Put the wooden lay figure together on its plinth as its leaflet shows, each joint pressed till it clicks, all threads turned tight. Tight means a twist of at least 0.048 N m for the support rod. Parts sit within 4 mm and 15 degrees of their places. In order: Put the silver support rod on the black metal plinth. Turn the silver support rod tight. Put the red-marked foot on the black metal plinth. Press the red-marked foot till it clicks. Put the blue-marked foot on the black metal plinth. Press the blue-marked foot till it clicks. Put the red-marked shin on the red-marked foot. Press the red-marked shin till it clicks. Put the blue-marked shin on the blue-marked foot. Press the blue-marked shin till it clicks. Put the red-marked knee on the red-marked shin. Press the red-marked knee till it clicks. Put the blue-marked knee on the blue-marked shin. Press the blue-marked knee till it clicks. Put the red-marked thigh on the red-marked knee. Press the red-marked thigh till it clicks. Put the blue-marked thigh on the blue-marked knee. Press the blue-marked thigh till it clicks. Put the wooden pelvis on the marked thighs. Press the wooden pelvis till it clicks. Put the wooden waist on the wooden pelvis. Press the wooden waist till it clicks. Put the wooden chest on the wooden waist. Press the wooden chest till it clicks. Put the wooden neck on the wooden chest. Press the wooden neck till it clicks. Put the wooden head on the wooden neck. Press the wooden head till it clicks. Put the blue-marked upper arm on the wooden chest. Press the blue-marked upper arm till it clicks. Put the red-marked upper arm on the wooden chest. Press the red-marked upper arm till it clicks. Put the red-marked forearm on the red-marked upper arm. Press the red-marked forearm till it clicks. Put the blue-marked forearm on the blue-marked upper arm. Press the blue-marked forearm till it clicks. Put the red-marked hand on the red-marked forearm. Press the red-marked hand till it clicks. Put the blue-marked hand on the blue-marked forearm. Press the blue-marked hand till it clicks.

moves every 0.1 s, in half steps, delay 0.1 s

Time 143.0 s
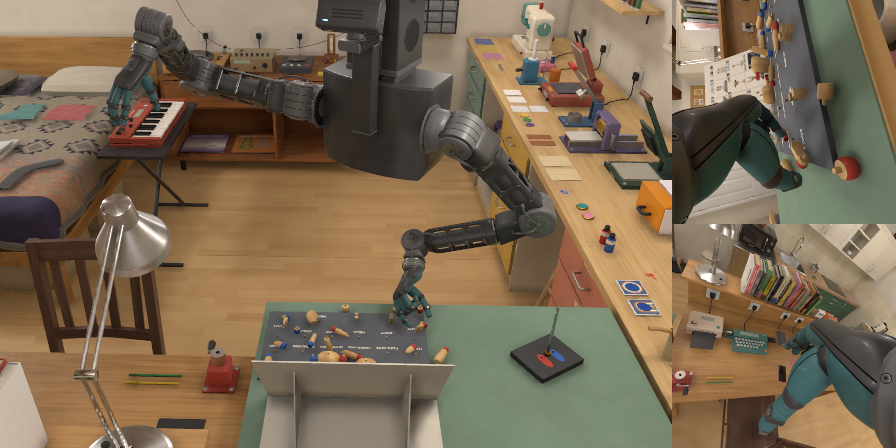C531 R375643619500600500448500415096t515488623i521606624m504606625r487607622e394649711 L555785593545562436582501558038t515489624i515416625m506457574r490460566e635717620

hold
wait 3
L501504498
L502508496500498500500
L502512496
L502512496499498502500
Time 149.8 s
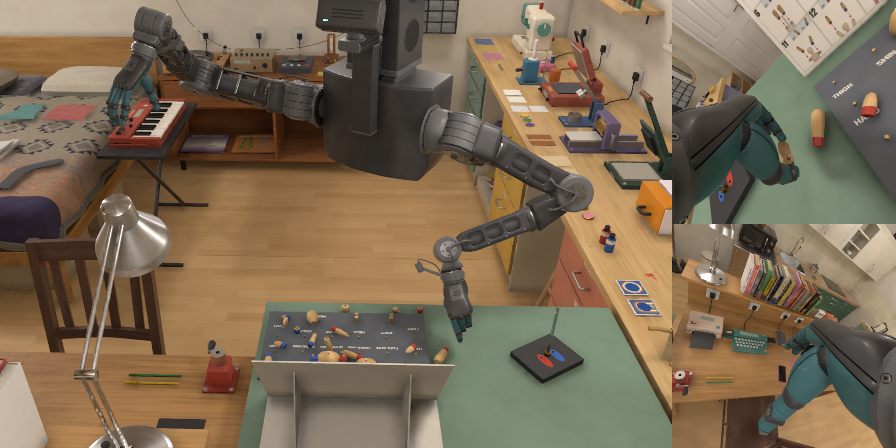C531 R375643619500600500448500415096t515488623i521606624m504606625r487607622e394649711 L579779571516599503490499600024t515480624i515425625m506456565r490458558e651694613

L522504485498466524500
L524504486496466525500
L523506487492466523500
L523506487490466522500e501498544
L521506486490466522500
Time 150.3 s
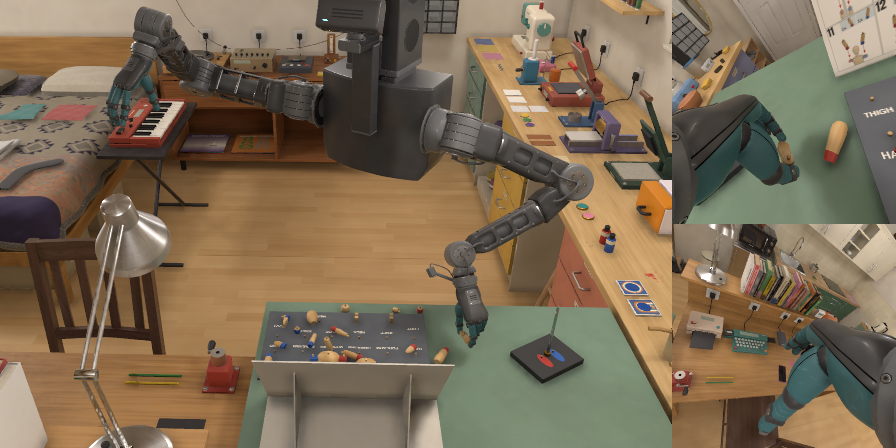C531 R375643619500600500448500415096t515488623i521606624m504606625r487607622e394649711 L584780567494600500461498592024t515480624i515425625m506456565r490458558e652692623

L521506486490466522500t500493499i501507499
L520508488489466521500t500496500i500505500m500500501r500500501
L522508489487466520500m500500502r500501502
L522508489484466521500e482516554
L519510490484466521500t500495499m500500502e480518553
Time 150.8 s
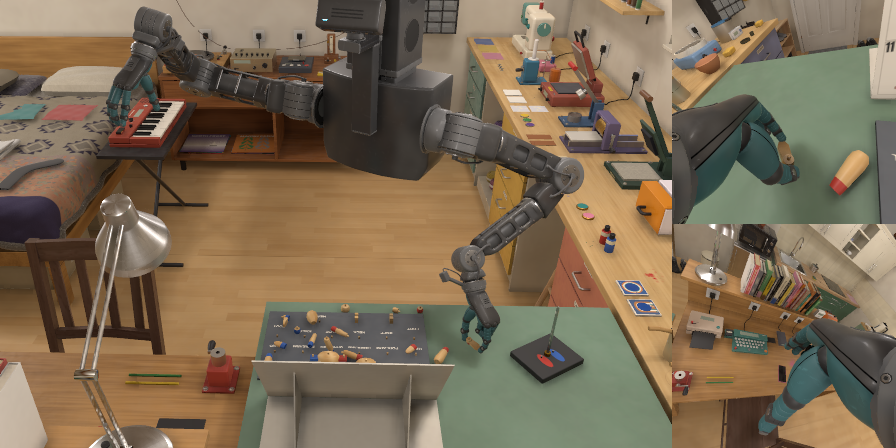C531 R375643619500600500448500415096t515488623i521606624m504606625r487607622e394649711 L588782563478596486436497577025t515481625i515425626m506456566r490458559e650694636

L519510490483466518500e474524552
L516510491483466516500e469528554
L515512492481466515500e463532552
L515516492481466515500e459536551
L515518494481466515500e454538548
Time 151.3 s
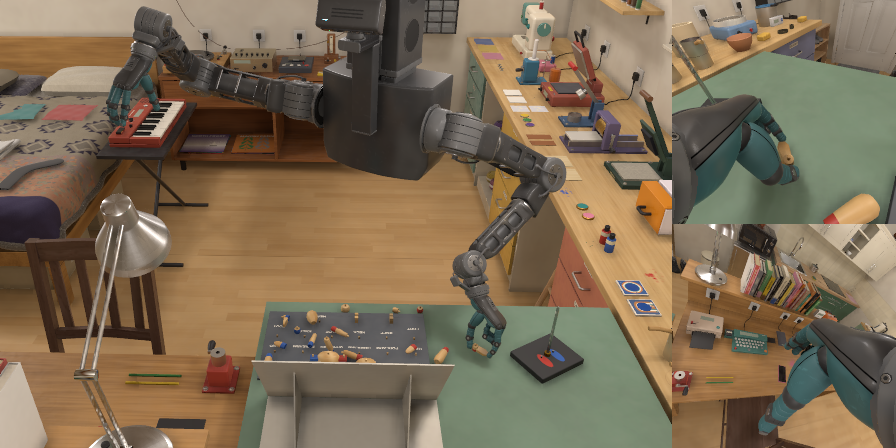C531 R375643619500600500448500415096t515488623i521606624m504606625r487607622e394649711 L592785560472589463416496555025t515480624i515425626m506456567r490459559e642701649

L510518494479466514500e451538544
L508516498481470510500
L505514498485478506500
L503508499492486502500
hold
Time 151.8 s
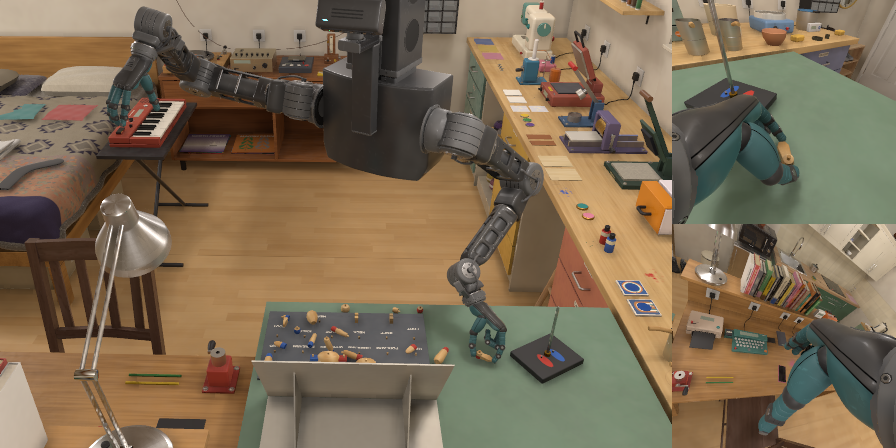C531 R375643619500600500448500415096t515488623i521606624m504606625r487607622e394649711 L594788558475580446407495535025t515480624i515425626m506456567r490459559e632709657

hold
L502500501500500500500
L500500500
hold
L500506500
L502510501499500502500
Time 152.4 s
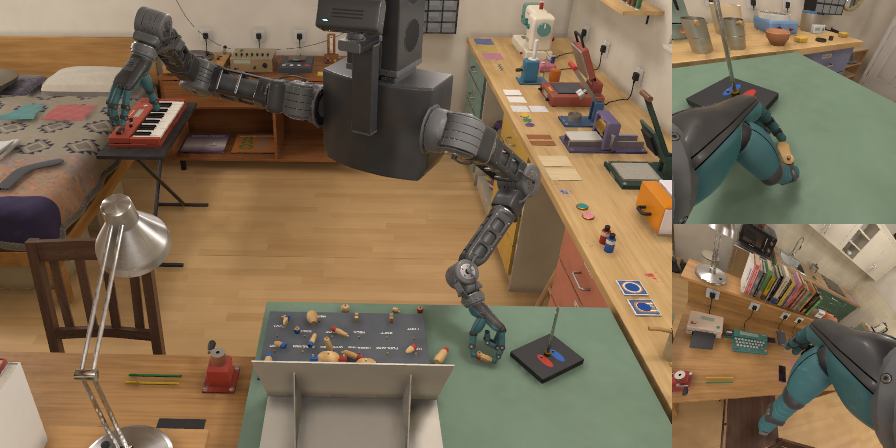C531 R375643619500600500448500415096t515488623i521606624m504606625r487607622e394649711 L594788558476580445406495535025t515480624i515425626m506456567r490459559e631709658

L502512501
L502512501
L500512500
L500512500
L500500500
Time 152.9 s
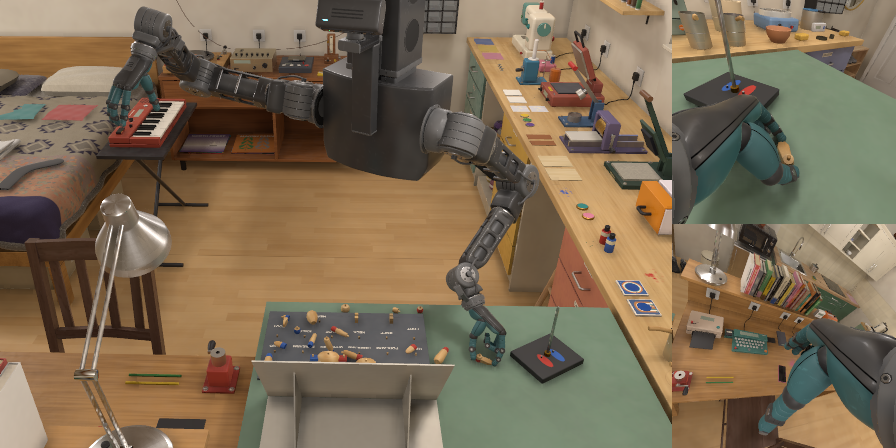C531 R375643619500600500448500415096t515488623i521606624m504606625r487607622e394649711 L595791558475579445406495535025t515481624i515426626m506456567r490459559e630710658

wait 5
Lt500496499i501503499r500500501
Lt500498500i500501500
Lt500501500i500499500r500500499
Lt500503500i500497500r500500499
Lt500505500i500495500
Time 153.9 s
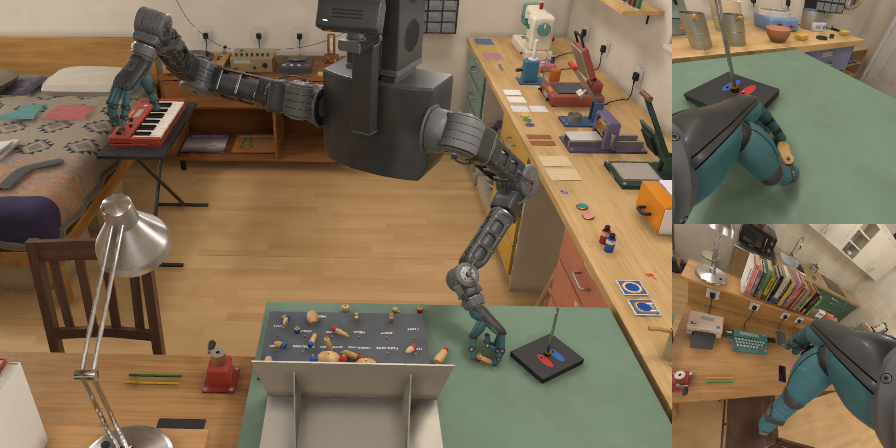C531 R375643619500600500448500415096t515488623i521606624m504606625r487607622e394649711 L595791558475580445406495535027t515482624i515425626m506456568r490459560e630710658

Lt500506500i500493500m500501503r500501503
Lt500504500i500496500m500501505r500501505
Li500497500r500501505
Lm500500504r500500504
L500494500
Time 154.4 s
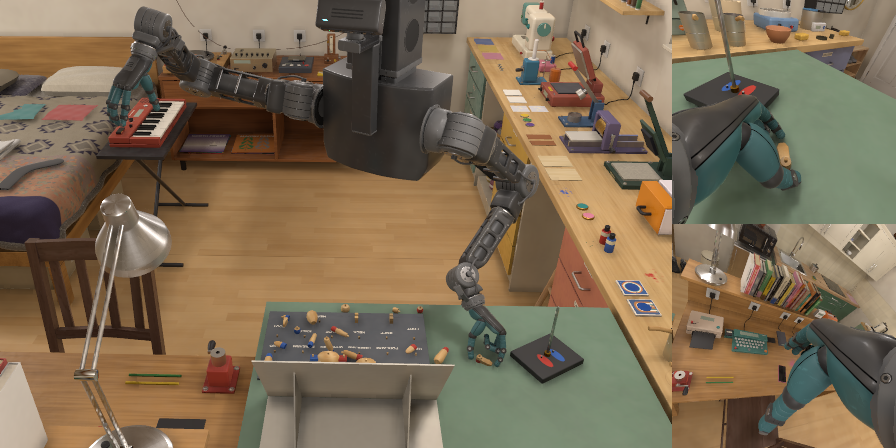C531 R375643619500600500448500415096t515488623i521606624m504606625r487607622e394649711 L595791558475580445406495535034t515487624i515419626m506457572r490460564e630710658

L500490500i500500499
L500486500
L500486500i500501500
L500490500
hold
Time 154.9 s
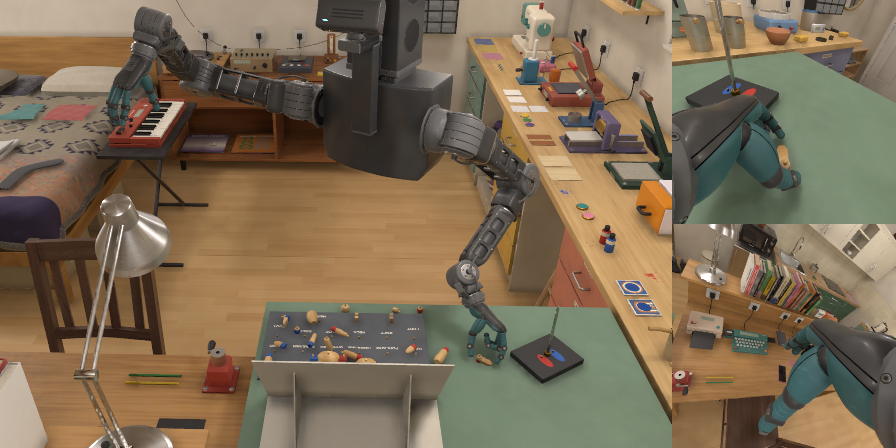C531 R375643619500600500448500415096t515488623i521606624m504606625r487607622e394649711 L595788558475580445406495535035t515487624i515419625m506457574r490460566e631709659

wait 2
Li500499500
Lt500505501i500494501
Lt500513501i500485500
Lt500521500i500479499
Lt500520498i500482497
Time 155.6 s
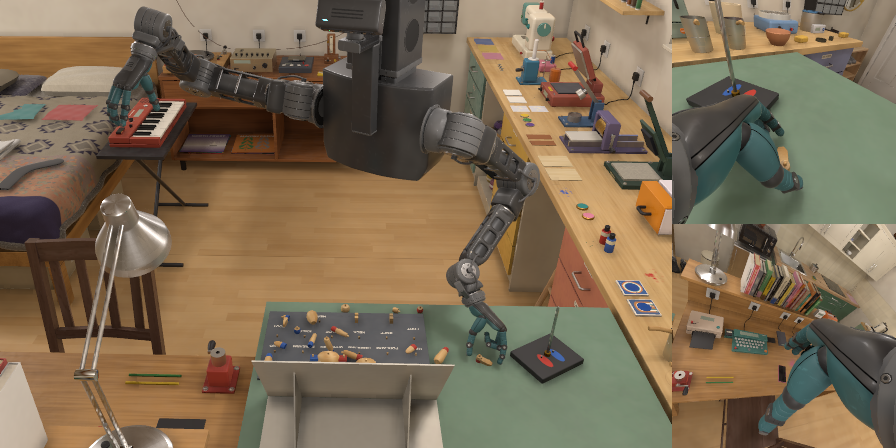C531 R375643619500600500448500415096t515488623i521606624m504606625r487607622e394649711 L595788558475580445406495535054t515500625i515405626m506457574r490460566e631709659

hold
hold
hold
hold
L500494500504502500500t500490501i500510500
L498490499512504499500t500484501i500511500
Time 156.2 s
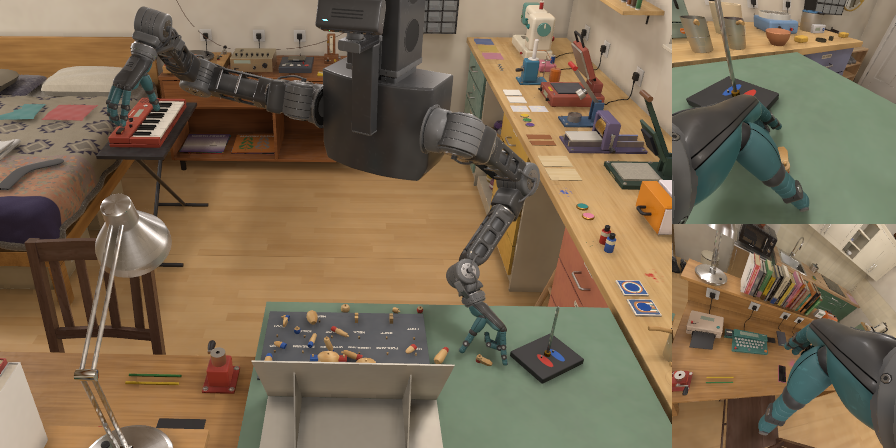C531 R375643619500600500448500415096t515488623i521606624m504606625r487607622e394649711 L595788559475580446406494535067t515511623i515400625m506457574r490460566e631709659

L497482494521510495500t500485500e531488467
L491480491528514495500t500489494i500509489e538488450
L489476487533516493500t501489487i501512482e541488440
L486476488535518494500t501489484i501511484
L485474485535520494500t501489487i501509491
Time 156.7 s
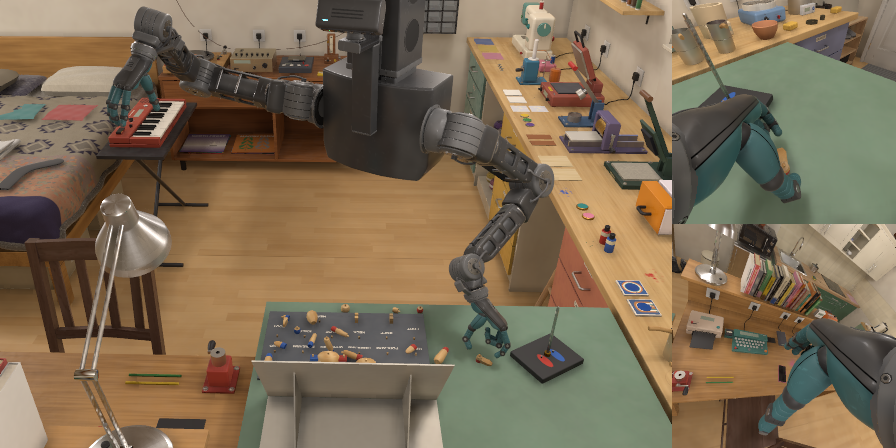C531 R375643619500600500448500415096t515488623i521606624m504606625r487607622e394649711 L592783557474591469411489544033t516488613i516422610m506457574r490460566e639706647

L487474486535522494500t501490494i501506499
L485470485532524495500t500497498i500502499m500500499e528486427
L485470485531528494500t501496500i501504500m500500501
L484470483528530495500t500498499
L483470482527530496500t500497499m500500501
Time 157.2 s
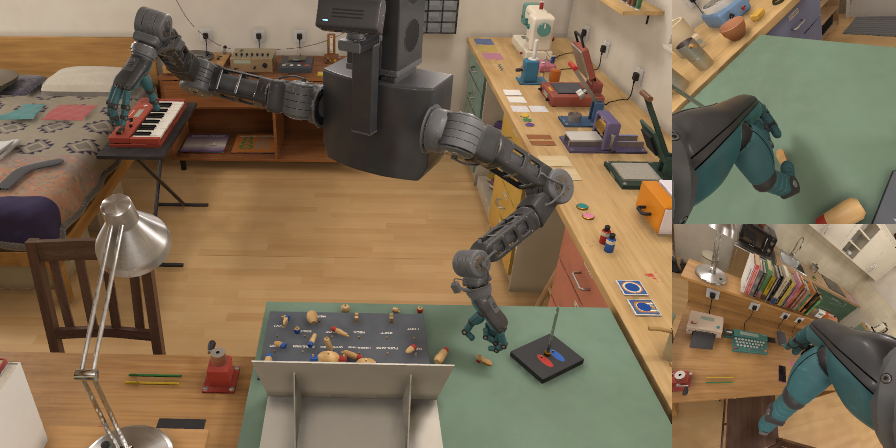C531 R375643619500600500448500415096t515488623i521606624m504606625r487607622e394649711 L589776555476597501421480558021t517479607i517429608m506457574r490460566e646703630

L484468483524532497500
L484464480522534498500t500501500i500501500
L485464481517536498500t500499500i500503499m500500498r500500499e514472444
L486462476513538500500i500501500m500500499r500500501e514468449
L489464474510538503500i500502499r501500500e513468459
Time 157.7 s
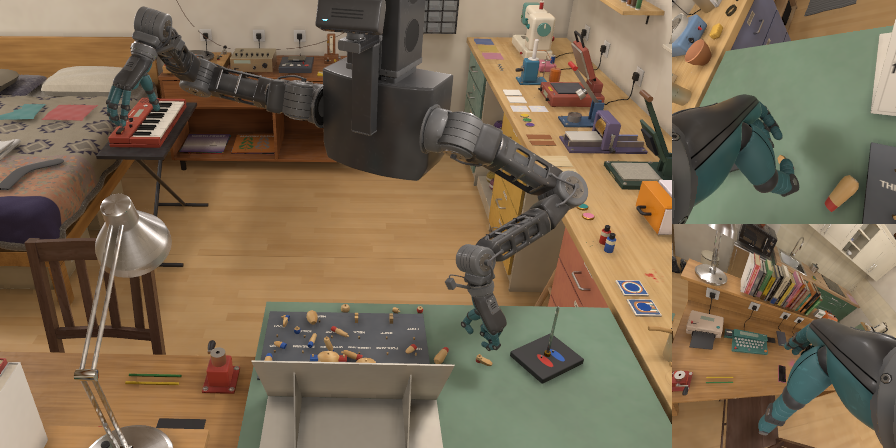C531 R375643619500600500448500415096t515488623i521606624m504606625r487607622e394649711 L585767551482595524441470575018t516477606i517432607m506457573r490460565e649697615

L493464471509538505500i500499500m500500501r500500501
L501470469505540507500
L509476466501540507500e505492507
L521488466497538510500e499508527
L527500467494538511500e492524539
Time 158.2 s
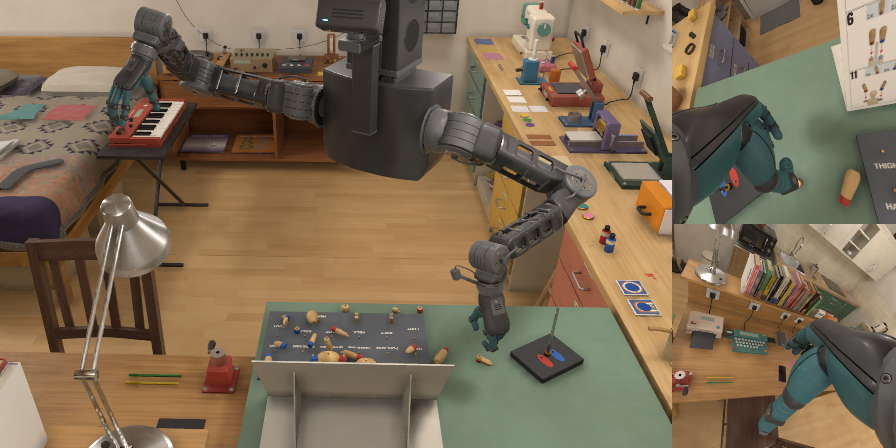C531 R375643619500600500448500415096t515488623i521606624m504606625r487607622e394649711 L586760543486594533472465589017t516476606i517431607m506457574r490460566e651693613

L533512472492538511500e490526547
L530518478492538511500e486532547
L530524482489536512500e485528544
L527528483486536513500e491518538
L527530487483536514500e486520538
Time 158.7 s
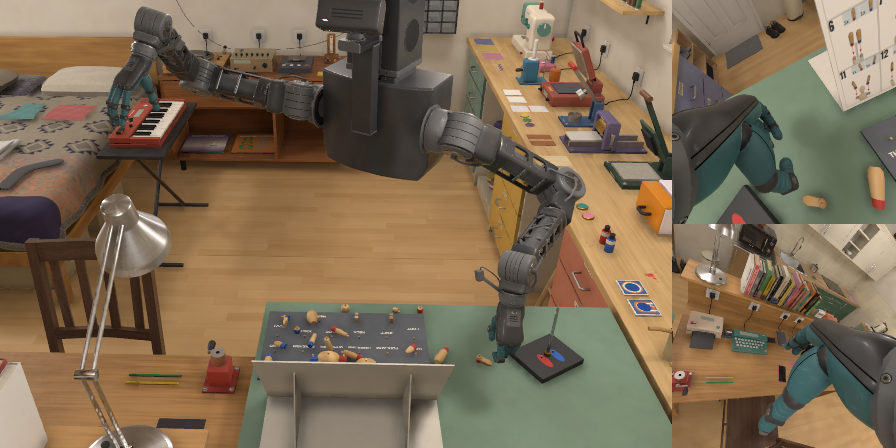C531 R375643619500600500448500415096t515488623i521606624m504606625r487607622e394649711 L594765537486595529506472596017t516476606i517431607m506457574r490460566e648700624

L522528489482534513500e486520534
L518530492482534513500e491512525
L516530491480534512500e499500515
L513530493479532514500e500496509
L509528496481528515500
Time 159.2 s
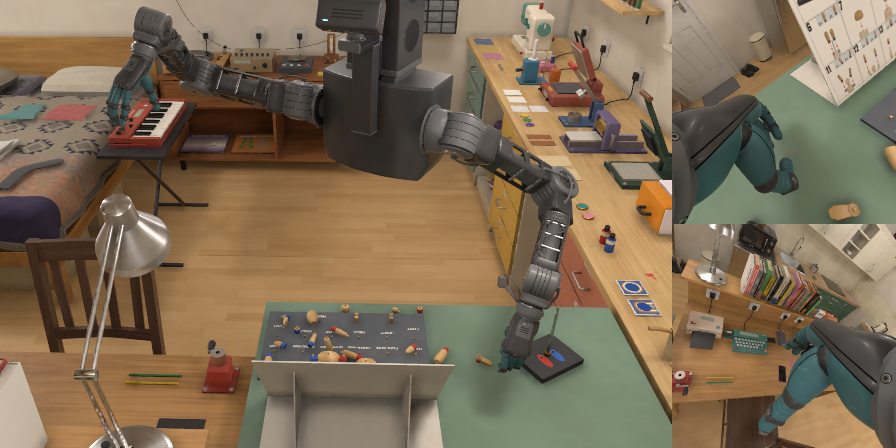C531 R375643619500600500448500415096t515488623i521606624m504606625r487607622e394649711 L598772534482597518536490593017t516476606i517431607m506457574r490460566e647702629

L506522497484522512500
L502516496487516507500
hold
L500502500497502501500
hold
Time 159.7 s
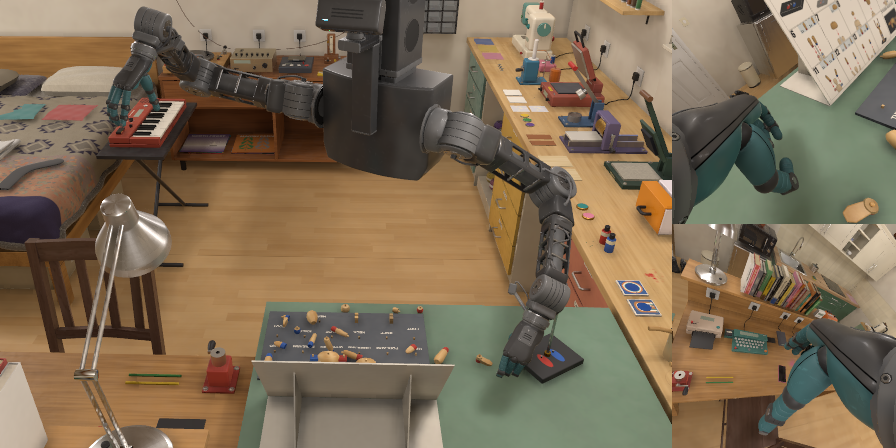C531 R375643619500600500448500415096t515488623i521606624m504606625r487607622e394649711 L599776533478597511547500588017t516476606i517431607m506457574r490460566e646703630

hold
L502500501 B499500500
B491496500
B478488500
B465479500
B458476501
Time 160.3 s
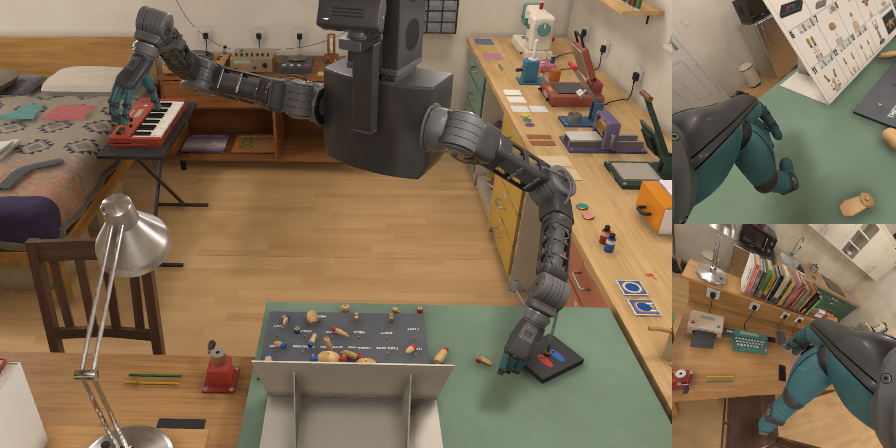C531 R375643625500600500448500415096t515488623i521606624m504606625r487607622e395649719 L599776539478597511547500588017t516476606i517431607m506457574r490460566e646702639

B460478501
B472484501
B488492500
hold
hold
